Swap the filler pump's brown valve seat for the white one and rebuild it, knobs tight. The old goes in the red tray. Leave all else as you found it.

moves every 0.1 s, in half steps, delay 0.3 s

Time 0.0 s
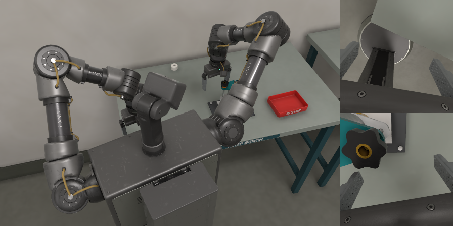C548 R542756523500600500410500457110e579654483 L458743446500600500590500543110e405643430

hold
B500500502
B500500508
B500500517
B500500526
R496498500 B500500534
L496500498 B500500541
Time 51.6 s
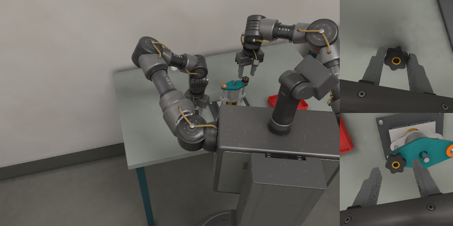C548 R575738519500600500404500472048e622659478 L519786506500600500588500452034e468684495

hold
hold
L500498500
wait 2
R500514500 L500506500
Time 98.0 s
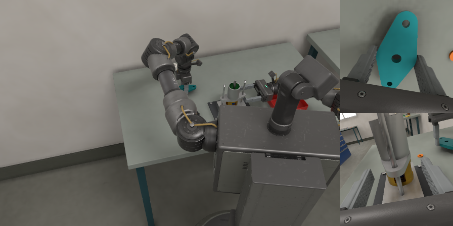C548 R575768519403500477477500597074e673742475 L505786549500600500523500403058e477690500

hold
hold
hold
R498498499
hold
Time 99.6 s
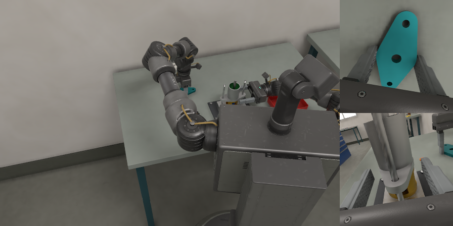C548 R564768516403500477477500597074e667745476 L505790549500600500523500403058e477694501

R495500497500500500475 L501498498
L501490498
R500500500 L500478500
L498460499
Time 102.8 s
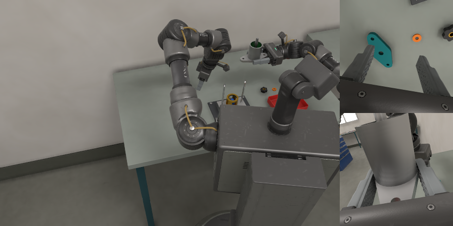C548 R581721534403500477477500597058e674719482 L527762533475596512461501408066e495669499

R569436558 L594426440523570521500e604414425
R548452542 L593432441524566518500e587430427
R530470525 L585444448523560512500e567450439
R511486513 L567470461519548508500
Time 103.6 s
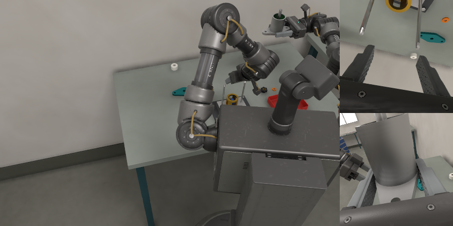C548 R604702553403500477477500597058e656698489 L563738511483577561403499474066e535639476

R498498499 L500606500e556582535
L499582497
L498552495
L498522495
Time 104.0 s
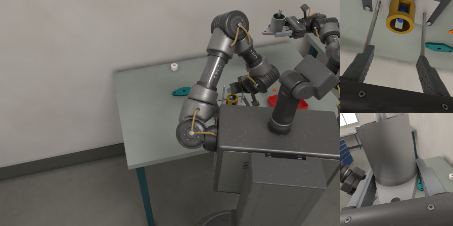C548 R604702553403500477477500597058e656698489 L564754511485577563403500477066e542649481

L499508497
hold
hold
hold
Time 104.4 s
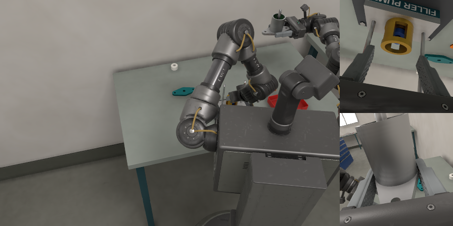C548 R604702553403500477477500597058e656698489 L564764510485577563403500477066e549659485

hold
L499498497
R498494495 L497498496
hold
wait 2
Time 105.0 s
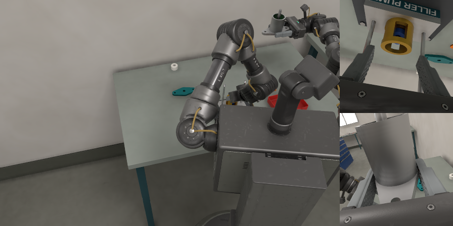C548 R604702553403500477477500597058e656698489 L564764511485577563403500477066e548659485

hold
L498508504
L497520510
L495534518
L494540524
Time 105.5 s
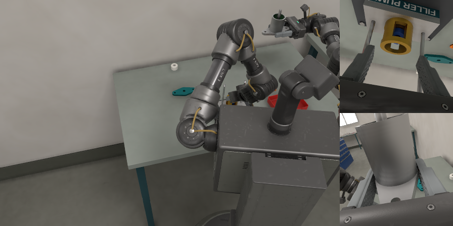C548 R604702552403500477477500597058e657698488 L564764510485577563403500477066e548659485

L495538522
L496528516
L498514508
L498504499500500500481
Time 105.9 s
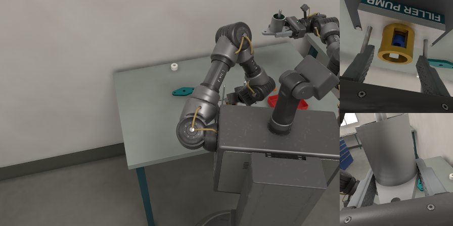C548 R604702552403500477477500597058e657698488 L563771515485577562403500477066e548664488

L499500497
hold
hold
L499496497
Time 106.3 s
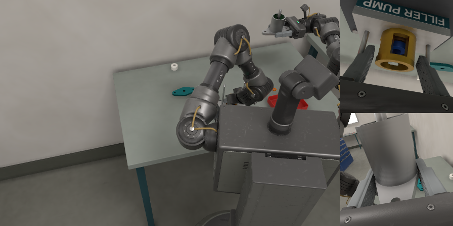C548 R604702552403500477477500597058e657698488 L562774516485577562403500477058e547668490

L501486498
L500468500
L498436499
L499406497e469418469
L499384497e458402459
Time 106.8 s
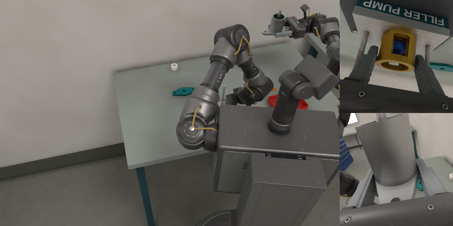C548 R604702553403500477477500597058e657698488 L562773516485577562403500477055e547668490

L499374497e451400453
L499380497e445412454
L496394500500502500500e446428457
L480420512500508500500e434450475
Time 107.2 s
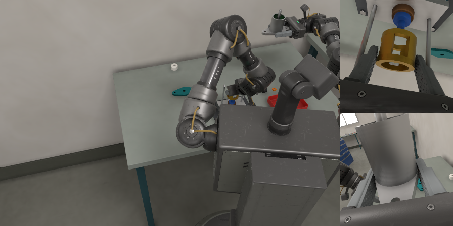C548 R604702552403500477477500597058e657698488 L562754516485577562403500477055e538648483

L462450525502516501500e413470496
R498496499 L434486542503528499500e383500523
L417518553501534498500e355528542
L412552553500536500500
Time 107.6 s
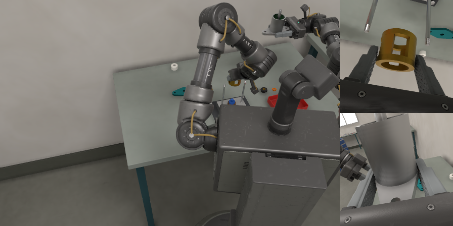C548 R604702552403500477477500597058e657698488 L560735518487577563402500480055e524637477

L421578546500532500500e351602565
L434596537500528500500
L442604535500524500500e365642547
L447608530503522499500e373650529
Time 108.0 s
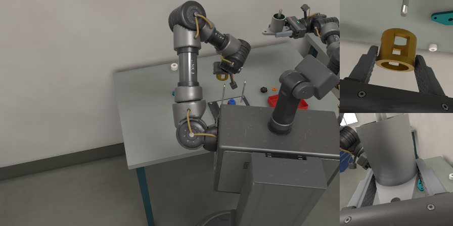C548 R603702553403500477477500597058e657698488 L545740528502577564400500503055e495648487

L449610527503520499500e382642509
L454606523500518500500e402620492
L464590519500516500500e426594485
L481568510
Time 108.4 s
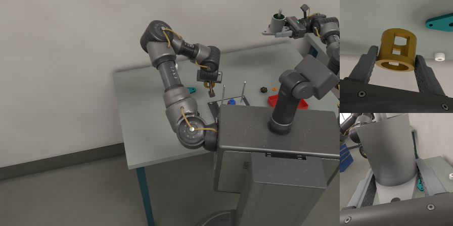C548 R604702553403500477477500597058e657698488 L533762535513577563402500520055e470677494

L494542503
L501518498501502498500
hold
hold
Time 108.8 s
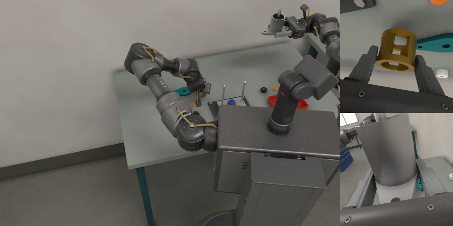C548 R603702553403500477477500597058e657698488 L526778539518577561404500528055e460690492

hold
hold
L501498498
L503498499
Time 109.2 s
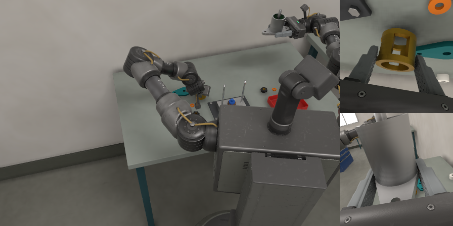C548 R604702553403500477477500597058e657698488 L526781539519577561404500529055e459693492

hold
hold
hold
L500502496
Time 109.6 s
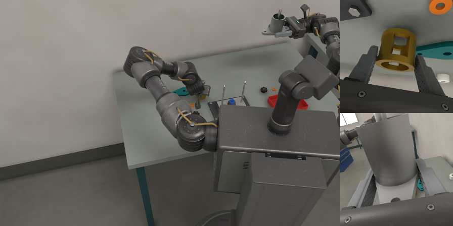C548 R604702553403500477477500597058e657698488 L527781539519577561404500529055e459693492

L500508496
L497512496
L499510497
L499506497
L501502498500500500510
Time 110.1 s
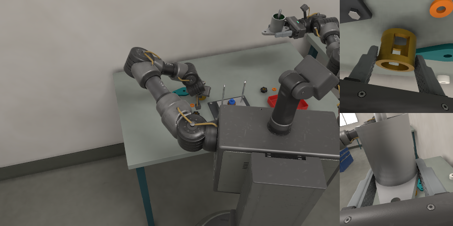C548 R604702553403500477477500597058e657698488 L527783539519577561404500529055e459694492

hold
hold
hold
L499496497
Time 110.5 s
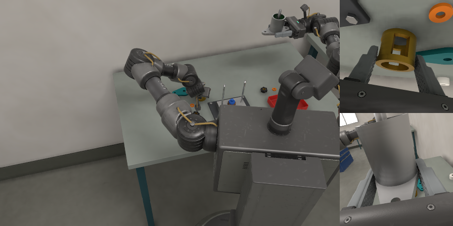C548 R604702552403500477477500597058e657698488 L527784539519577561404500529059e459695492

L497484489
L496468482
L495444472
L497422464500496500464e507432492
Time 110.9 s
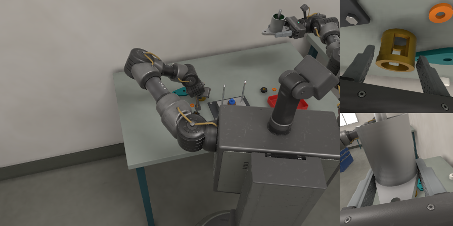C548 R604702553403500477477500597058e657698488 L527783538519577561404500529065e459694492

L517402459500490500500e550398504
L541392458500484500500e602372514
L559388459499478502500
L567386461501472503500
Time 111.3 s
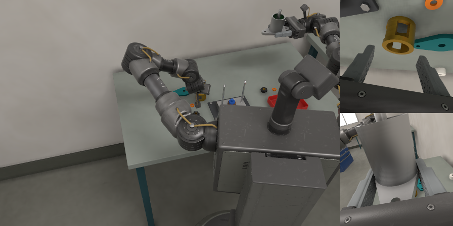C548 R603702553403500477477500597058e657698488 L527769532518577562404501526060e461682491

L575392459501468503500
L582400453499466502500
L595422447500462500500e687394435
L601448443500460500500e696412420
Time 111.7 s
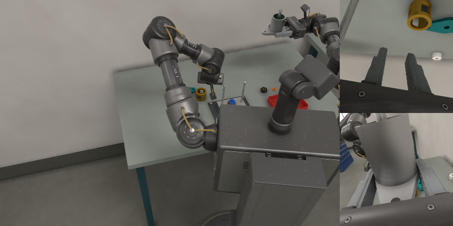C548 R604702553403500477477500597058e657698488 L538749525508577564401500513029e481661492

L589486448501464503500e676458436
L570520458499472502500e631504468
L538562475500484500500e597542505
L511592492e571564529
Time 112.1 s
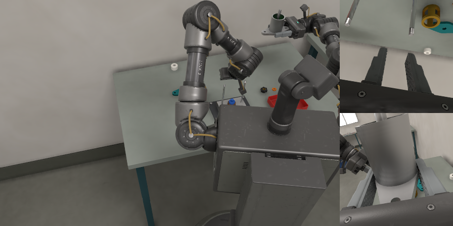C548 R604702552403500477477500597058e657698488 L556736515492576564401500487029e518639480

L498610499e557582542
L498608499e551588541
L502586496e534580539
L502554496
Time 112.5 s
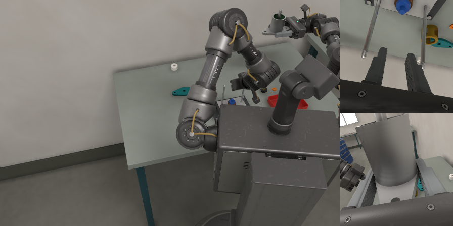C548 R604702553403500477477500597058e657698488 L563752512485576563403500477029e543649481

L499526497
hold
hold
hold
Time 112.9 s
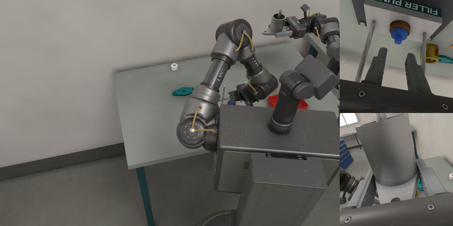C548 R604702553403500477477500597058e657698488 L564765511485576563403500477029e547660486

hold
L498506504
L495516509
L494530519
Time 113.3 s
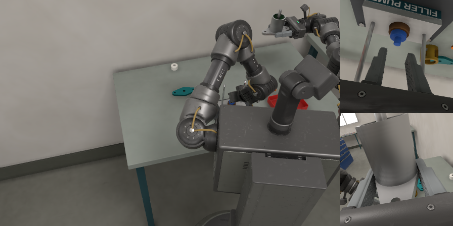C548 R604702552403500477477500597058e657698488 L564765511485576563403500477029e548661487

L494536524
L495532522
L494522515
L497512505
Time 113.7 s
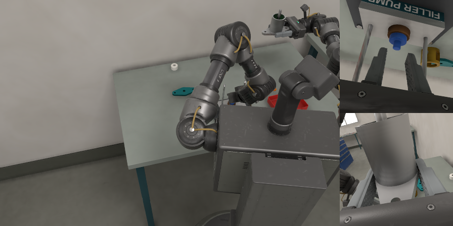C548 R604702552403500477477500597058e657698488 L563769514485576563403500477029e547664489

L500504500500500500470
L501498498
hold
hold
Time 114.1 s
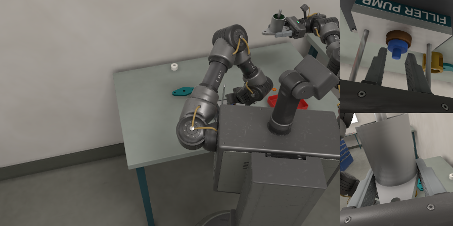C548 R604702553403500477477500597058e657698488 L562774517485576563403500477029e546669492

hold
hold
L498496499
L499484497
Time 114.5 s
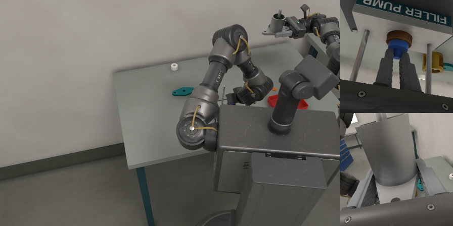C548 R604702553403500477477500597058e657698488 L562774517485577563403499477011e546669492

L499466497
L499434497
L501404498
L499380497e453400461
L498374499e446398453
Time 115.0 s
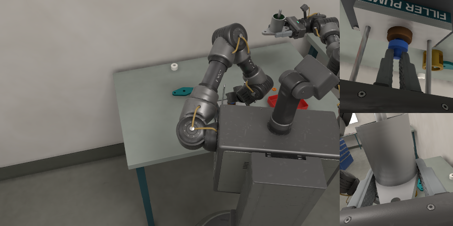C548 R604702553403500477477500597058e657698488 L562769517485577563403500477011e544664490

L498388499e449416456
L495410504e455440466
L480448521e454468489
L461480543
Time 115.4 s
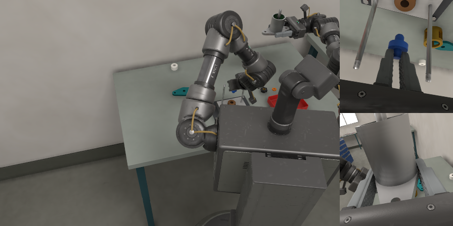C548 R604702552403500477477500597058e657698488 L562746517485577563403500477011e534645482

L440512565
L426532583
L417544589501500498500
L414548592
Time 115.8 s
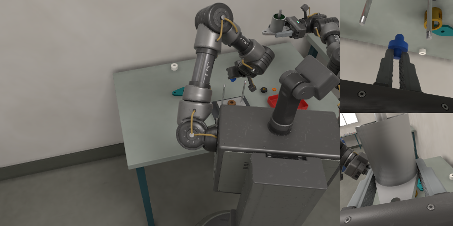C548 R604702552403500477477500597058e657698488 L557737523485577562403499477011e523643483

L414548592e398570545
L416546591e393584542
L416546591e395588534
L413548594e400594525
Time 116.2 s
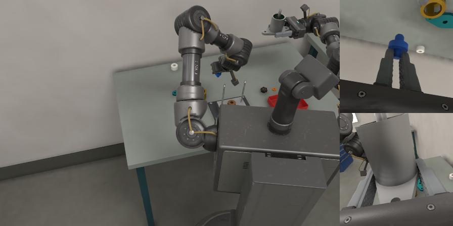C548 R604702553403500477477500597058e657698488 L543745539485577562403500477011e509651490

L414548592e414586515
L416546591e425586509
L416546593e440578506
L416546591e459566505
